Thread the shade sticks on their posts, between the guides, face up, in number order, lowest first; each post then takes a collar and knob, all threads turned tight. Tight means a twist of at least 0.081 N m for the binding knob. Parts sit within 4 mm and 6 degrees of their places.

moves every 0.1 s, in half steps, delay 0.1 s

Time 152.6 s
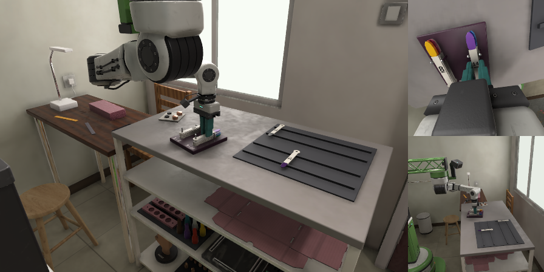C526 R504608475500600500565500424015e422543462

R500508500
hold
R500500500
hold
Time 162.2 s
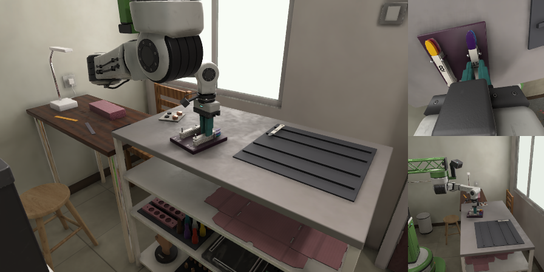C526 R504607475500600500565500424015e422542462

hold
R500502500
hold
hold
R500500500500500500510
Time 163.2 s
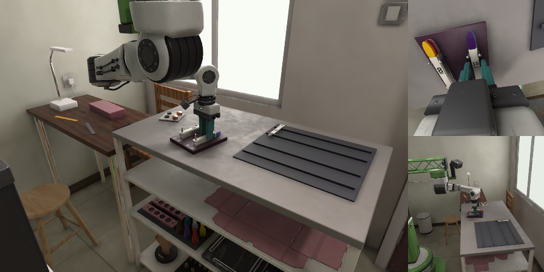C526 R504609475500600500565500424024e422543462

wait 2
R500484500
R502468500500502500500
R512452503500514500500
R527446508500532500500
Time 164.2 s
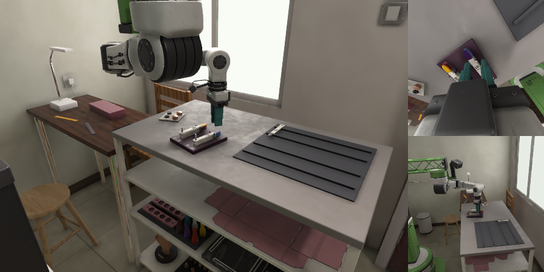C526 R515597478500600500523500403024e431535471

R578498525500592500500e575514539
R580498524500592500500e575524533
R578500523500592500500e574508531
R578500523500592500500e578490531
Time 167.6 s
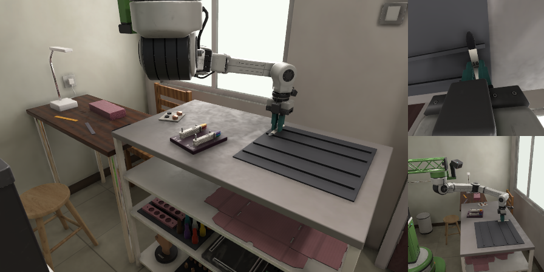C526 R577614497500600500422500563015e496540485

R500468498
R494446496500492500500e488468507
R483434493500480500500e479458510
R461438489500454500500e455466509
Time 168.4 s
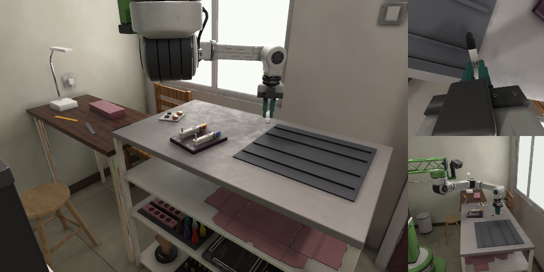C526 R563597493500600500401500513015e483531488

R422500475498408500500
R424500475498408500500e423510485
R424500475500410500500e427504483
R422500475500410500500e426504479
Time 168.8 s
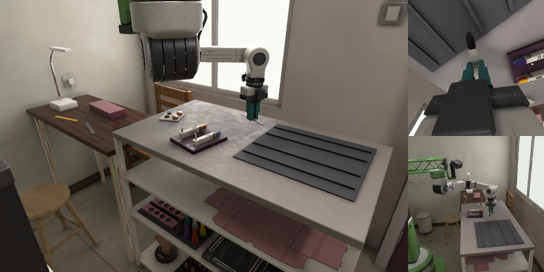C526 R547597488501600500414501449015e466533486

R422502477498410500500
R424500477498410500500
R424500475498410500500
R424498475500410502500e425512463
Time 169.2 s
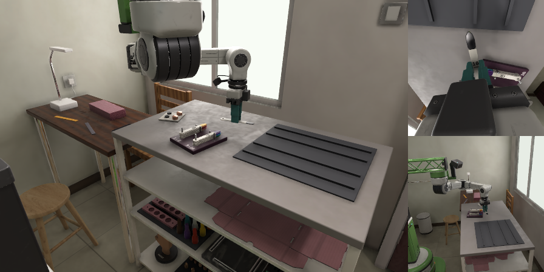C526 R530597483501600500464500407015e449536480

R422498475500408502500e429510459
R424500475498408500500e428514453
R426502477498412500500
R436504480500424500500
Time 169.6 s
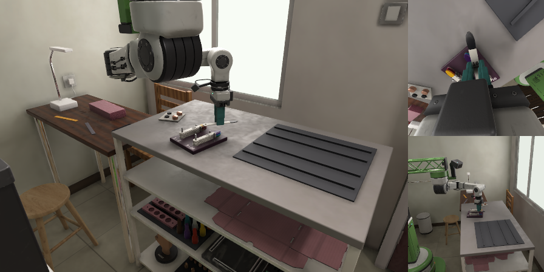C526 R514597478500600500529500404015e433539471

R449506484500440500500
R465512488500460500500
R481516493500478502500
R494514498500490502500
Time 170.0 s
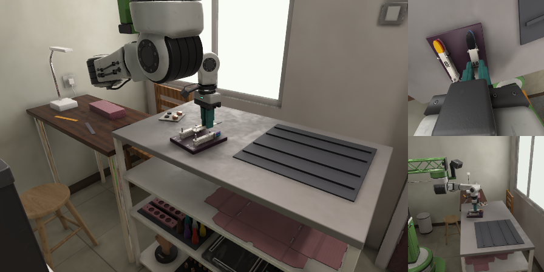C526 R504599475500600500563500423015e423543462

R498508500
hold
R500502500
hold
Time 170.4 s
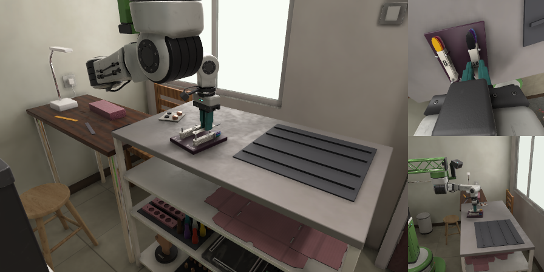C526 R504601475500600500566500424015e422544461

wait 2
R500500500
R500504500
R500508500
R500510500
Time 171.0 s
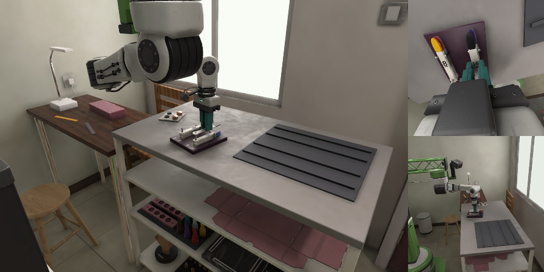C526 R504602475500600500565500424015e422545461

R500510500
R500510498
R500510498
R500512500
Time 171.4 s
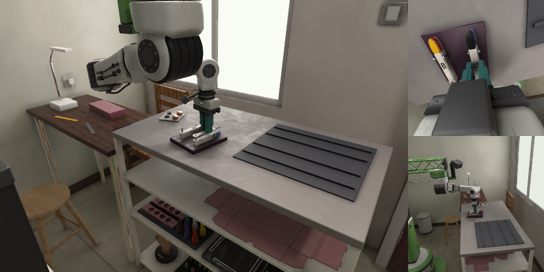C526 R504604475500600500565500424015e422546460

R500512500
R500512500
R500510500
R500510500
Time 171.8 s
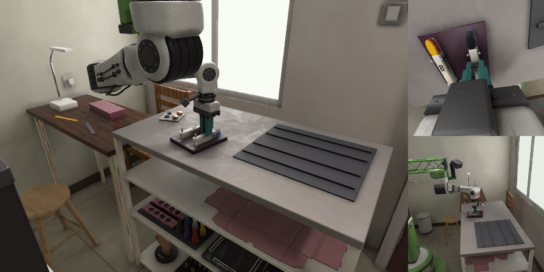C526 R504607475500600500565501424015e422548460

hold
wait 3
R500500500500500500510
R500500500500500500509
hold
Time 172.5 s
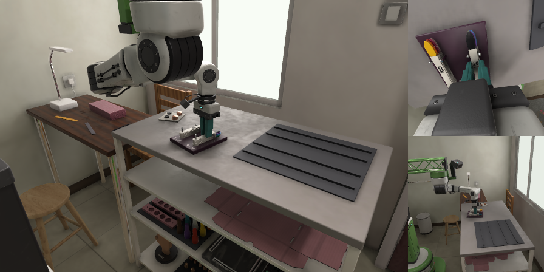C526 R504608475500600500565500424015e422548460

hold
hold
hold
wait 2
R500484500500500500506
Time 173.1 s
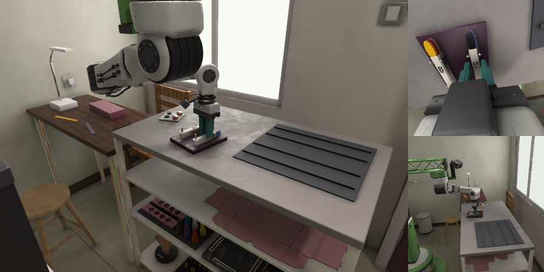C526 R504608475500600500565500424024e422548460

R498468502
R489454515e488468503
R476452534e484460499
R456464559e475464488
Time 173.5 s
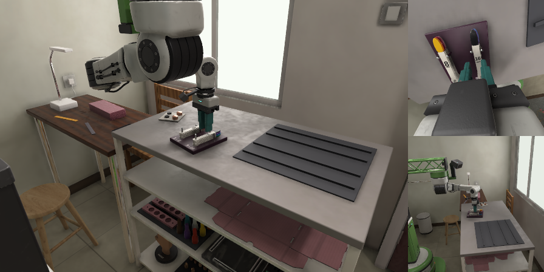C526 R502601477500600500565500424027e422545460

R442482580500498500500e473476480
R434492591e477482482
R432498593500498500500e483484487
R432500593500498500500
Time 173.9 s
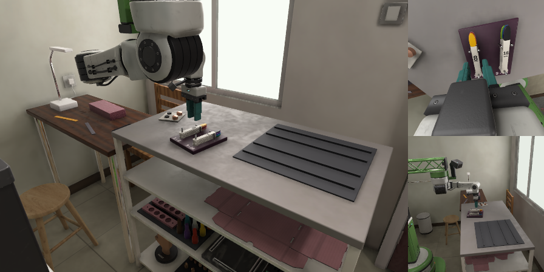C526 R490597494500600500566500425030e417539457

R434500591
R434500591500498500500
R434498593e507490510
R434498593502498500500e511486515
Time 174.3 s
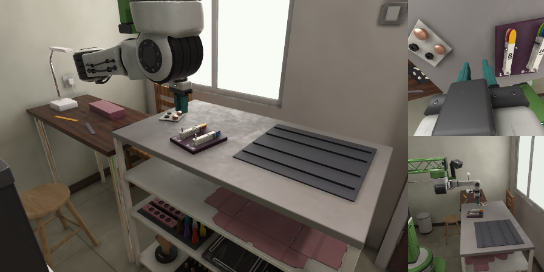C526 R476597514500600499567499426030e416537457

R434500593e518490521
R434508591502498502500e526494528
R440518586e532498532
R455534565
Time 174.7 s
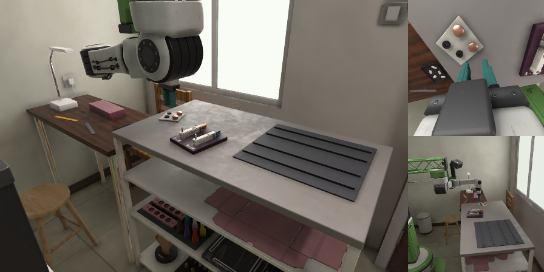C526 R462598534500600499568499427030e420535461

R471546542
R485544521
R497532508
R500520502500498500500
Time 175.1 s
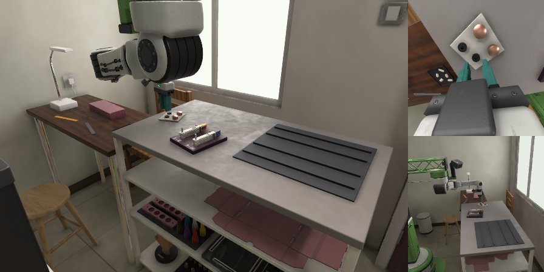C526 R456607542500600500568500427030e425538465

R500512500
hold
R502502500
hold
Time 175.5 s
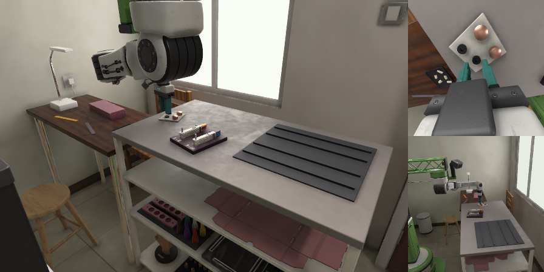C526 R456609542500600500569500427030e426540466

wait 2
R502502500
R506506502
R506516502
R502524500
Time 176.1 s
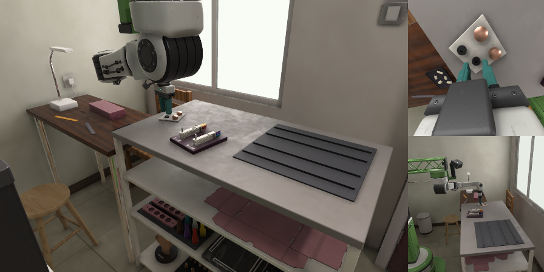C526 R457610542500600500569500427030e427540466

R500524498
R500516500
R500508500
hold
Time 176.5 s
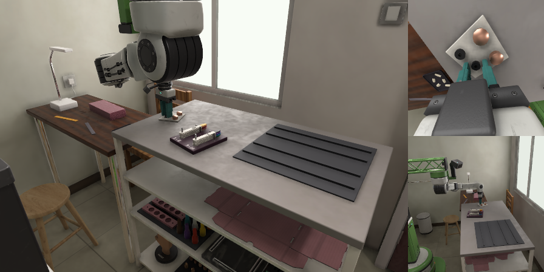C526 R457614542500600500569500427030e428543466

hold
R500500500500500500487
hold
hold
hold
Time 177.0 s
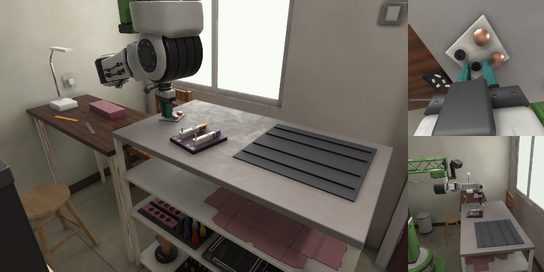C526 R457615542500600500569500427027e428543466

hold
hold
R500490500500500500495
R500478500
R502458496e488474497
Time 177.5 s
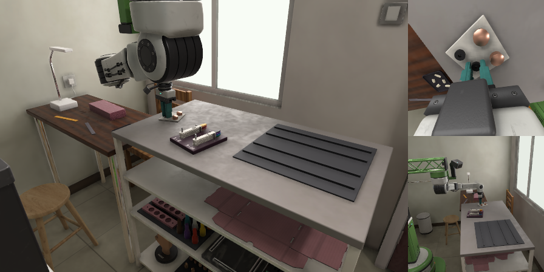C526 R457614542500600500569500427020e428543466

R503440490e482464495
R510432471e471464484
R522438444500502500500
R530454420
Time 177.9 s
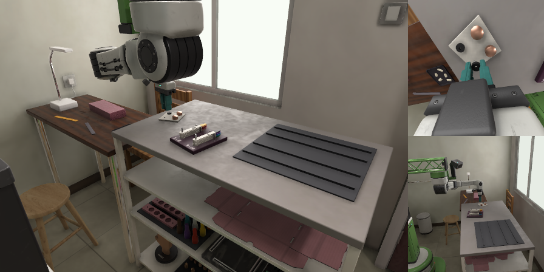C526 R458603539500600500569500427020e424537465

R534476407500502500500
R537492403498502500500e461502457
R539498401498502498500e467504460
R539500401498502498500e471506462
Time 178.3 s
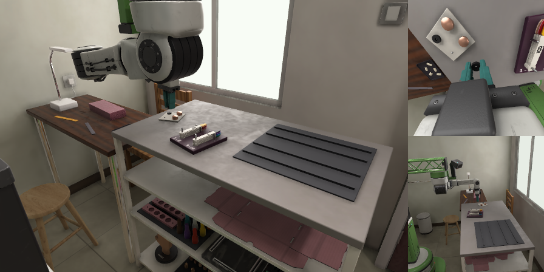C526 R465597521500600501568501426020e414535456

R539502399498502500500e476510466
R539502401498502500500e480510469
R539502401498502500500e482514471
R536504409e486512477
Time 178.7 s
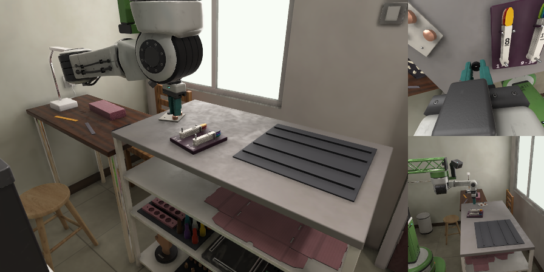C526 R473597500500600501566501425020e409537448

R531508424498502500500e491510485
R520510446
R512514467500502498500
R507514483
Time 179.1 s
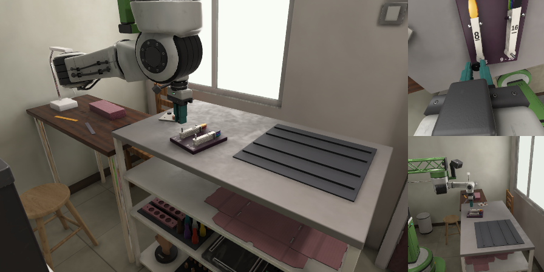C526 R479598484500600500566500425020e407539444

R504510494
R502506500
R500504500
hold
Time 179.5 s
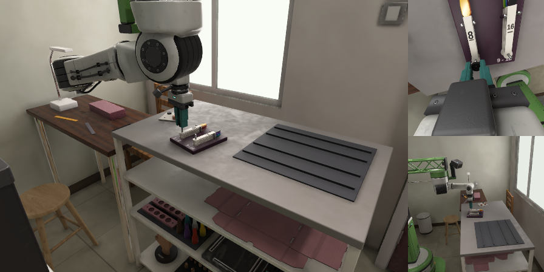C526 R480601482500600500565500424020e407541443

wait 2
R500500502
R500504502
R502508500
R502510500
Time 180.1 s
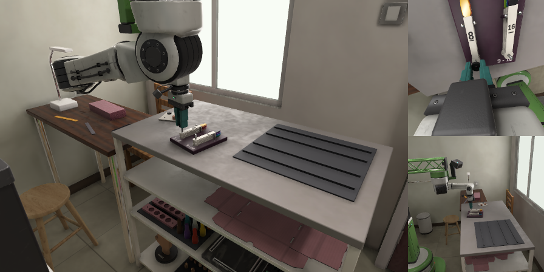C526 R480601482500600500565500424020e407541443

R500510500
R500510500
R500510500
R500512500
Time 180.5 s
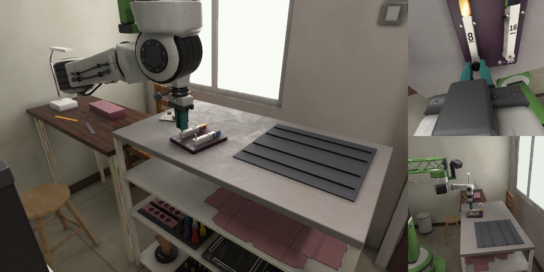C526 R480604482501600500565500424020e407543443

R500512500
R498510500
R500510500
hold
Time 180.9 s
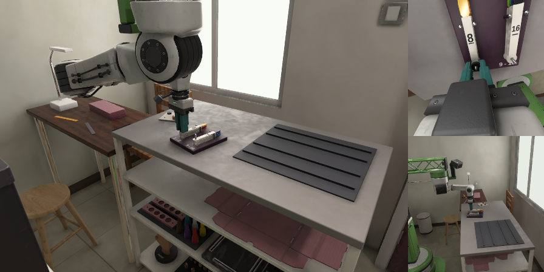C526 R480606482500600500565500424020e407544443

R500502498
hold
hold
R500500500500500500510
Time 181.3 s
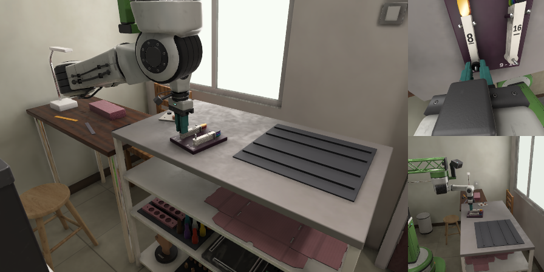C526 R480607482500600500565500424020e407545442

hold
hold
hold
hold
hold
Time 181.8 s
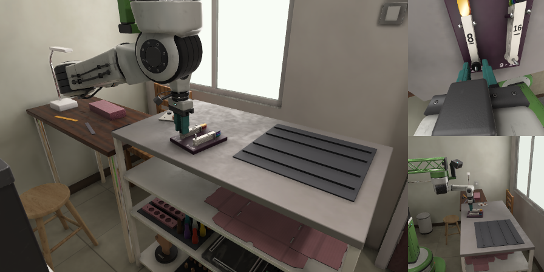C526 R480607482500600500565500424030e407545442

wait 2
R500484500
R500470502
R495458516
R488456535
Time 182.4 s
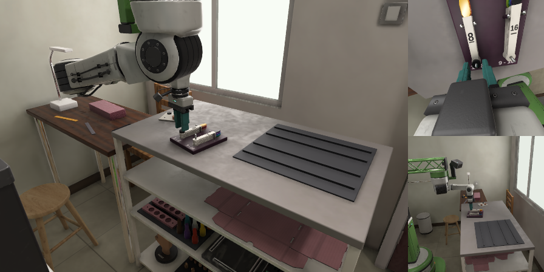C526 R480603483500600500565500424030e407543443

R480468564
R474484586e514478529
R471494598e520482535
R471496600500498500500e523484536
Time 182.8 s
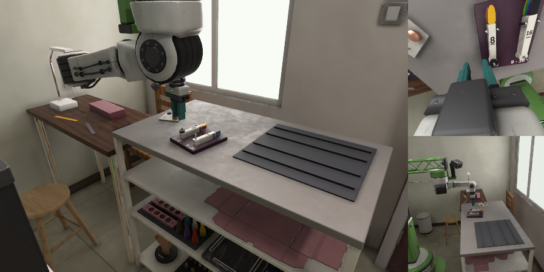C526 R476597497500600500565500424030e408538447

R469500600
R467500599
R469500598
R469500598
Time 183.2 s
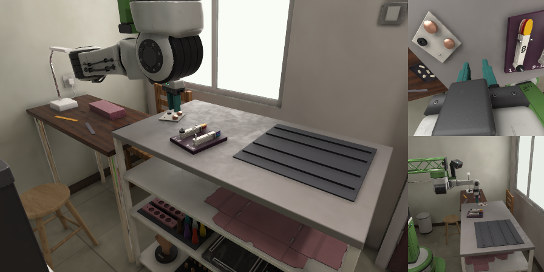C526 R469597518501600499566499425030e414536455

R469500598
R469500600
R471510598e558490552
R472522592
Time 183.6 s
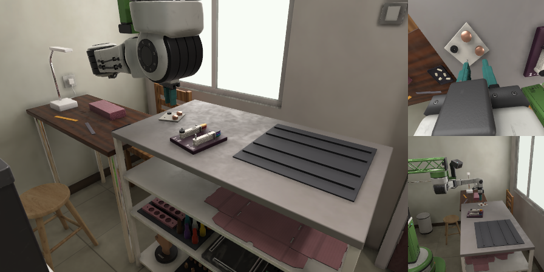C526 R463597540501600499566499425030e424535465

R477536570
R487546543
R493544521
R497532508
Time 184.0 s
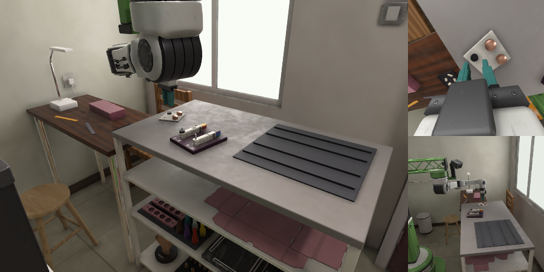C526 R459605552501600499566499425030e436536473

R498520500
R500510498
R500504500
hold
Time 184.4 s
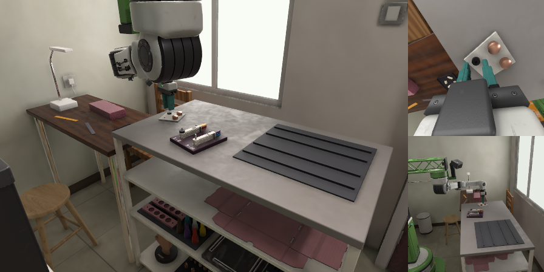C526 R459609553500600500566500425030e437539474

hold
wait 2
R500514500
R500528498
R500530498
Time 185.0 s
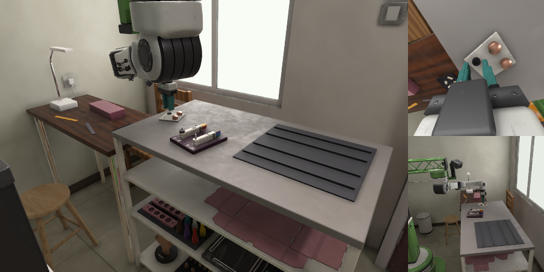C526 R459610553500600500566500425030e438540474

R500520500
R500508500
R500502500
R500500500500498502487
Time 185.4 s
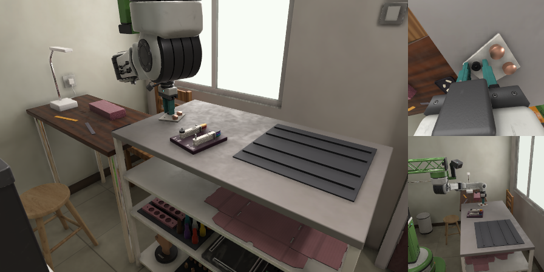C526 R459615553500600500566500425030e439542474

R500500500
R500498500500500500500
hold
hold
